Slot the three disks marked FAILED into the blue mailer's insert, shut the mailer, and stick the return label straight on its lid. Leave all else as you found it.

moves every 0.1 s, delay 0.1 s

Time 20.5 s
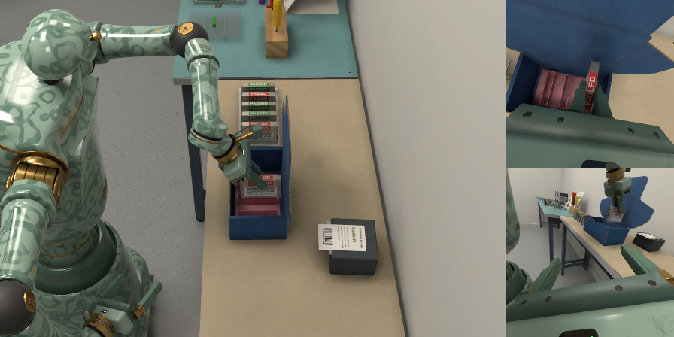C549 R434824445549508587580458458110e392750387 L505806503559581501501500400015e459753574

L497531500e501510497
L497537501
L497535500
L498530500e500510495
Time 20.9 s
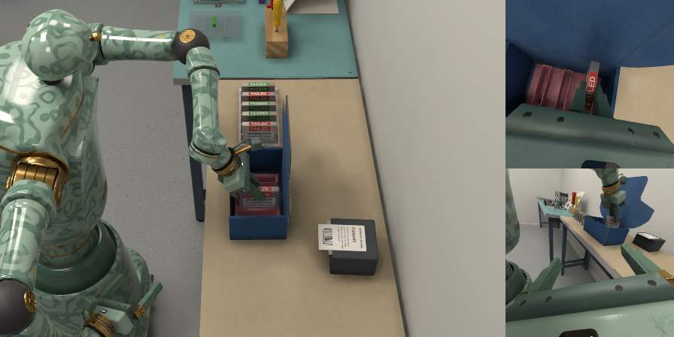C549 R434824445549508587580458458110e393749387 L504821503559581501501500400015e460760572

L499523500e499505495
L500516501
L499509501
hold
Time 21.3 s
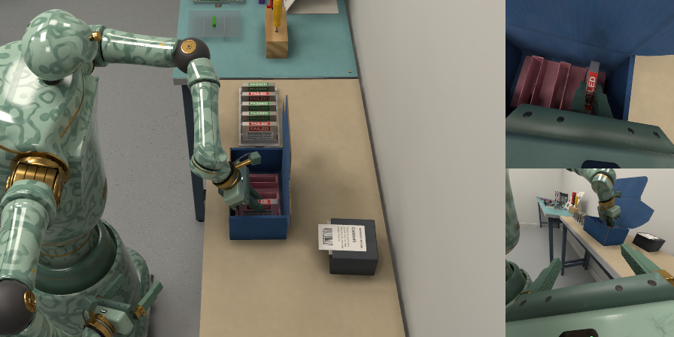C549 R434824445549508587580457458110e392750387 L504830503559581501501500400015e459763571

L499500500
hold
L499501500500500500519
hold
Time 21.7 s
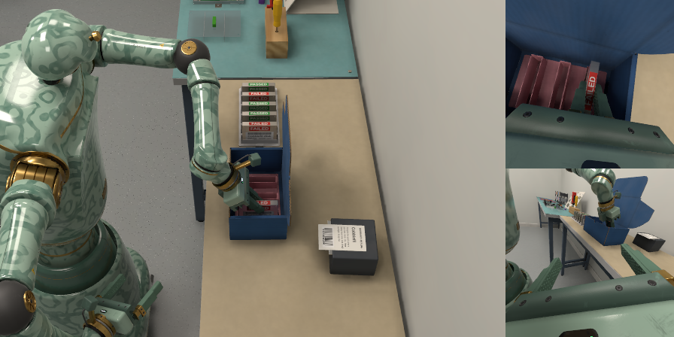C549 R434824445549508587580458458110e392750387 L504831503559581501501500400034e459763571

hold
hold
L500497500
L500487500
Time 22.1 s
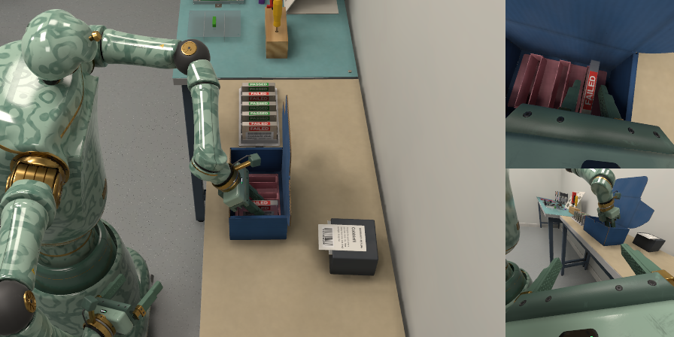C549 R434824445549508587580458458110e392750387 L504830503559581501501500400034e459763571

L500476501
L500464507
L500458515
L499470531
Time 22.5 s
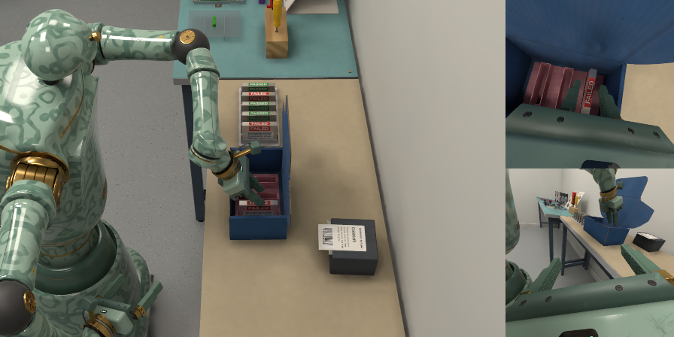C549 R434824445549508587580458458110e392750387 L504816507559581501501500400034e459754576

L500486546
L500496554
L500500555
L500501554
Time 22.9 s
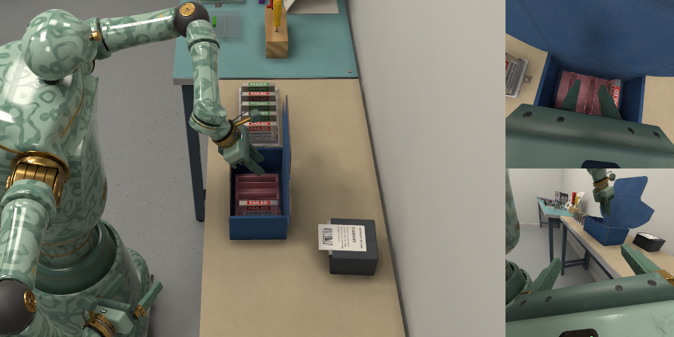C549 R434824445549508587580458458110e392750387 L504813531559581500501500400034e458750597

L500501555
L500501555
L500500554
L499500553e476499546
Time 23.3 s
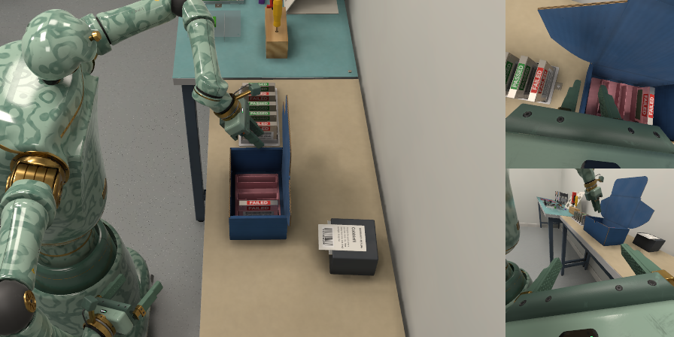C549 R434824445549508587580458458110e392750387 L504813553559581500501500400034e450750619

L499501554e473499543
L500500554
L500500554
L499501553500500501500
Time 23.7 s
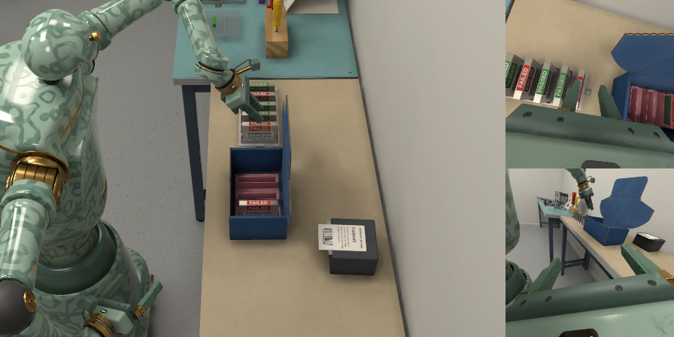C549 R434824445549508587580458459110e392750387 L504813580559581501501500400034e437752638

L500500553
L500500553
L500500551
L500500541e475504516
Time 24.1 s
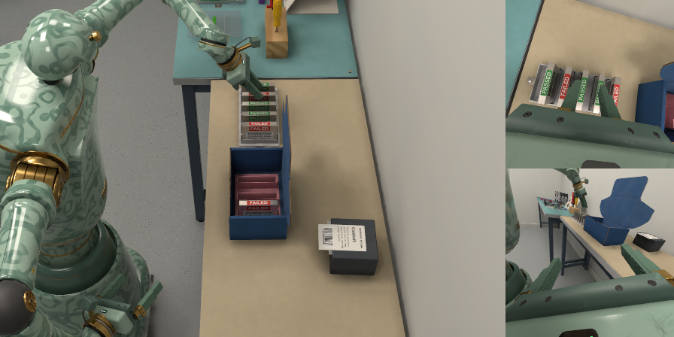C549 R434824445549508587580458459110e392750387 L504813600558581501501500400034e422756651

L500499529e481501511
L500499515e491502505
Le498499501
hold
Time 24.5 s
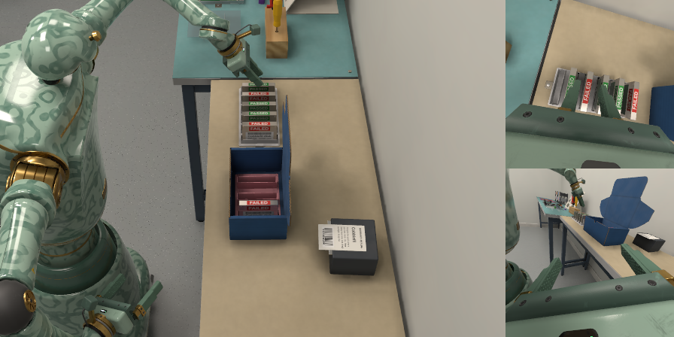C549 R434824445549508587580457458110e392750387 L504813608558581501501501400034e417756653

hold
hold
hold
L499500500499500500500
hold
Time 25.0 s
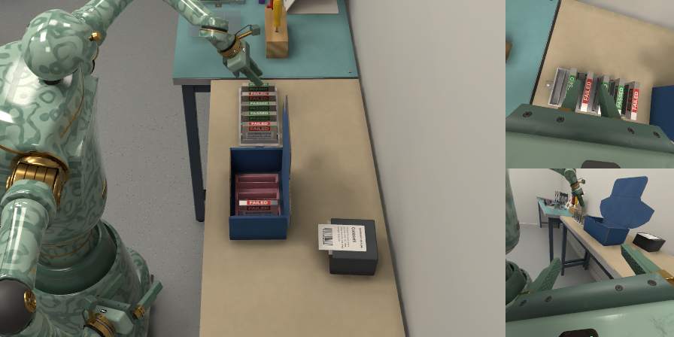C549 R434824445549508587580458458110e393749387 L504813608558581501501500400034e417756653

L500499500
L500499499
hold
hold
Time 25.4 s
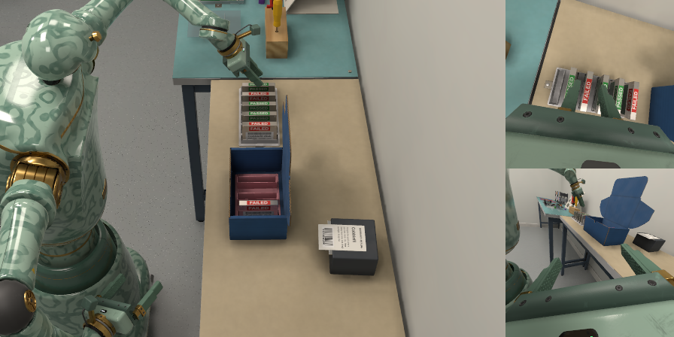C549 R434824445549508587580458458110e393749387 L504813608558581500501500400034e417756653

L500508500
L501519500
L501528500
L501532500
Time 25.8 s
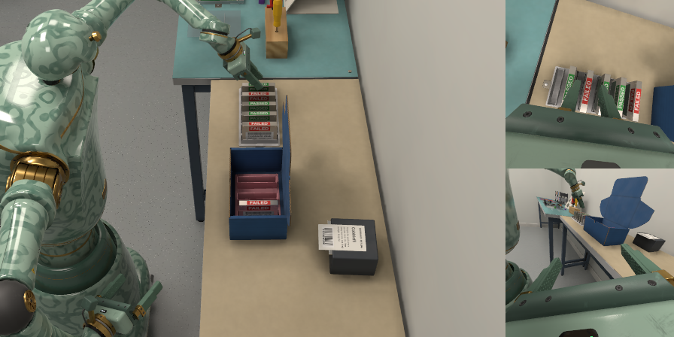C549 R434824445549508587580458458110e393750387 L505821608558581500501500400034e419759653

L500528500
L499521500
L499511500
hold
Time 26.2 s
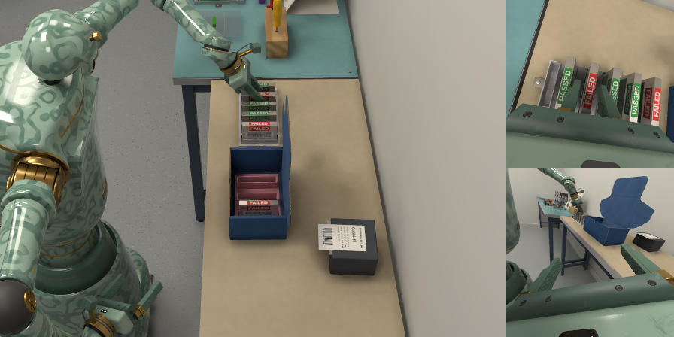C549 R434824445549508587580458458110e393749387 L505830608558581500501500400034e420763652

hold
hold
L500500500501500499466
hold
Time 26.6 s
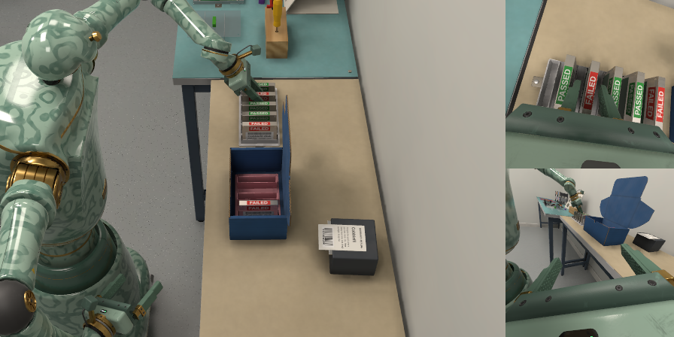C549 R434824445549508587580458458110e393749387 L505831608559581501501500400034e420763652

L499500500500500500500
L499499500
hold
hold
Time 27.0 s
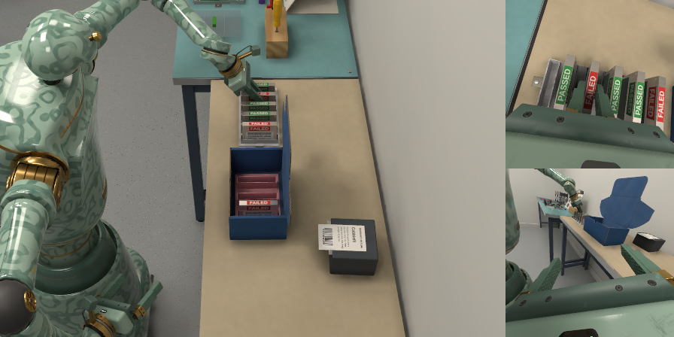C549 R434824445549508587580458458110e393750387 L505831608559581501501500400015e420763652

hold
hold
L500494500
L500484500
L500470500e495486502
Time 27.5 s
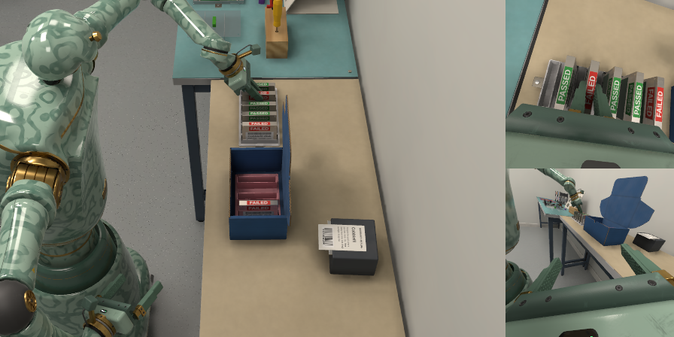C549 R434824445549508587580458458110e393750387 L505828608559581501501500400015e420762652

L500456499
L500451495
L500452489
L500463477
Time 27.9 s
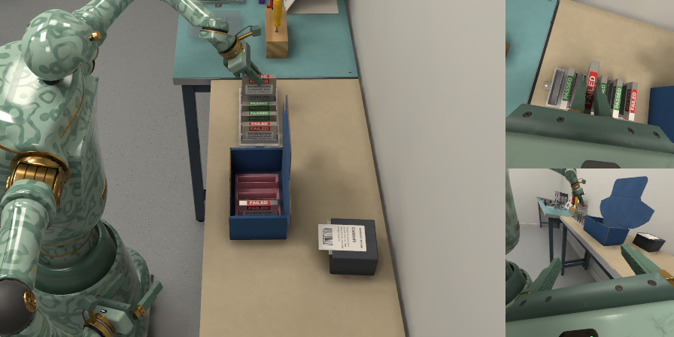C549 R434824445549508587580457459110e392750387 L505806604559581501501500400015e418754652

L499480461e522483484
L499494451e530484477
L499499448
L498501448
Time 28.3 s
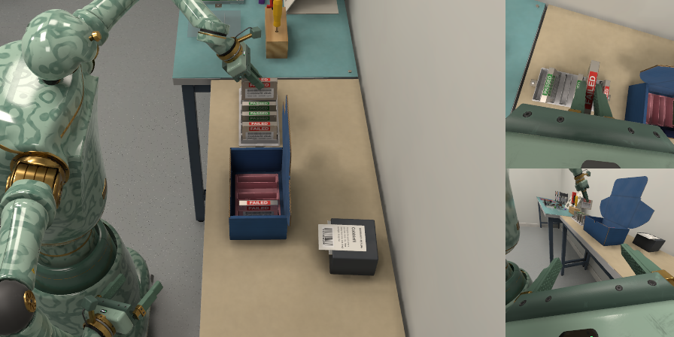C549 R434824445549508587580458458110e392750387 L505803586559581501501500400015e430748643

L498500449500500500500
L499500449
L499501448
L499500448e526492459
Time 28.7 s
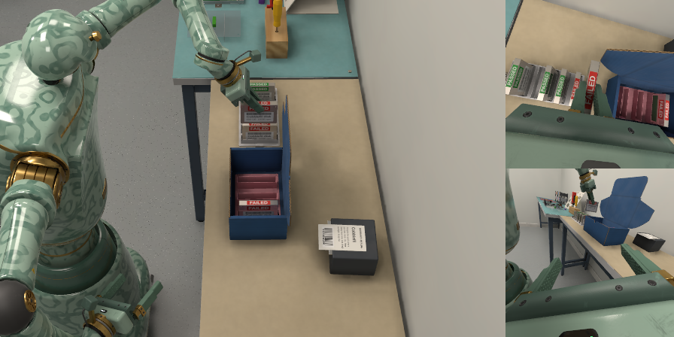C549 R434824445549508587580458458110e392750387 L504804562559581501502500400015e444745627

L498500449
L498500449
L498500449
L498500449
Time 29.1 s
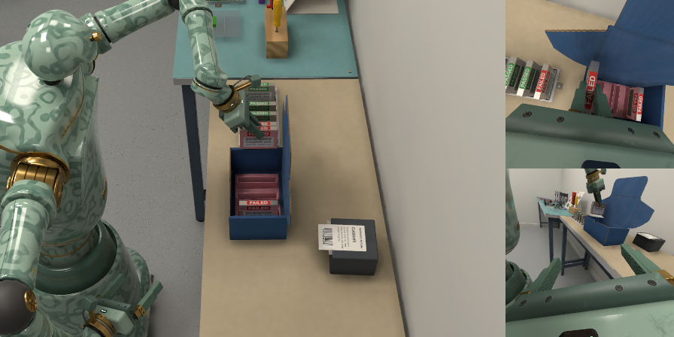C549 R434824445549508587580458458110e393749387 L503805537558581501502500400015e454744607

L499500449500500499500
L499500456
L498500467
L498499481
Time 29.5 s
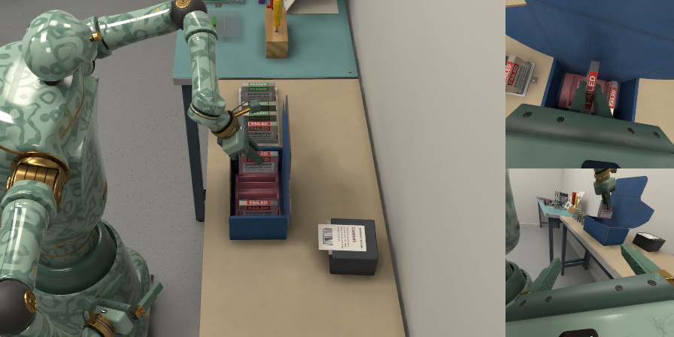C549 R434824445549508587580458458110e393749387 L503806519559581501502500400015e458745589

L499498493
hold
L500499500
hold
L500504500
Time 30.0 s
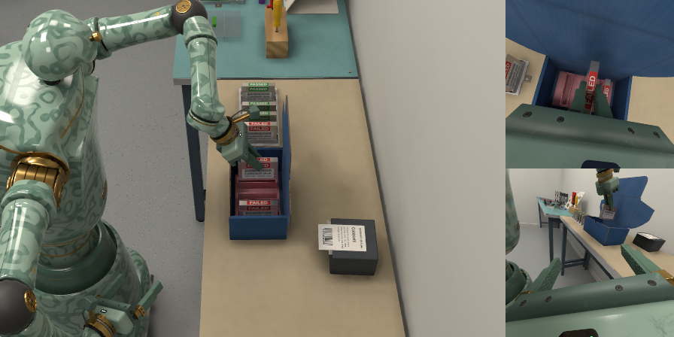C549 R434824445549508587580458458110e393749387 L503805518559581501502500400015e458745587

L500514501
L500525501
L500535500
L500537500
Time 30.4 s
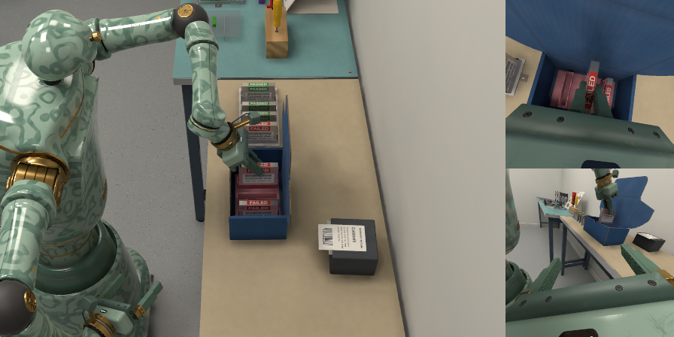C549 R434824445549508587580458458110e393749387 L503814518559581501502500400015e459751586

L499533500
L499526500
L499521501
L499513501
